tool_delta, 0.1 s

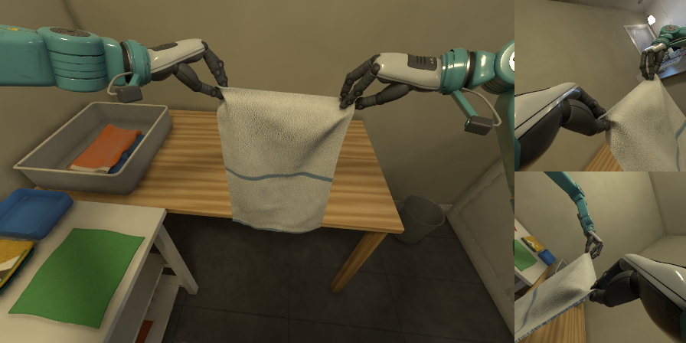R 175 218 397, -51 78 36, -80 -59 15, 0, tips 16 39 125, 22 51 126, 5 50 125. L -71 206 424, 56 79 26, -54 58 -62, 0, tips 14 -39 125, 22 -50 126, 5 -53 126. Base. Head 6 46. Camera 698, 0 72 70, 100 0 0

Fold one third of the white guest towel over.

R501496505500500500500t503532485i497479490m500490495 L499504506t504468485i496521489m500512493 B500500500 E500500
